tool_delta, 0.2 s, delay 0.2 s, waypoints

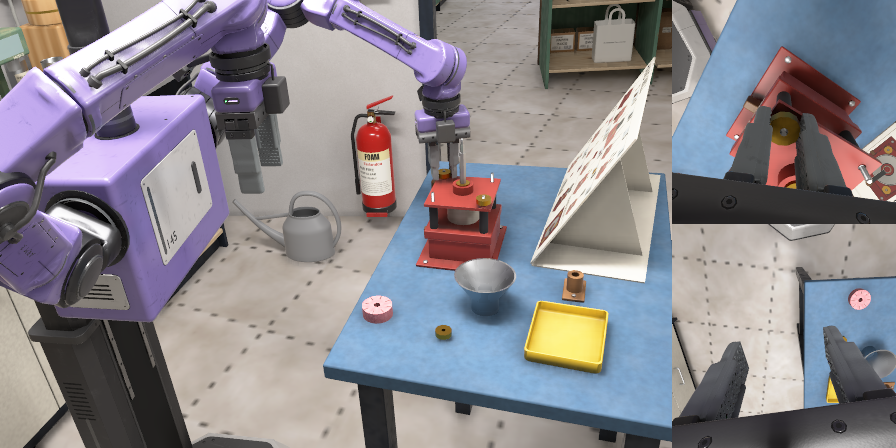R -132 342 751, 0 100 0, 22 0 98, 66. L 146 570 1157, 0 100 0, 100 0 4, 24. Base. Camera 710, -6 50 87, 99 11 0

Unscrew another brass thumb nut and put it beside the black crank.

R500500500500500500500 L500500500500500384476 B500500500
